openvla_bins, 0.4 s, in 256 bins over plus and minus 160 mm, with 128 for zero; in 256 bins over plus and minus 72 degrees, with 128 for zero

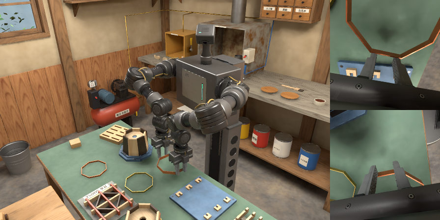R -11 242 1421, 3 89 46, 83 -28 48, 33. L 79 301 1299, 4 89 45, 83 -28 48, 32. Base. Camera 920, -3 -89 -45

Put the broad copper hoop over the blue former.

119 70 106 128 128 128 76 119 69 106 128 127 128 75 128 128 128
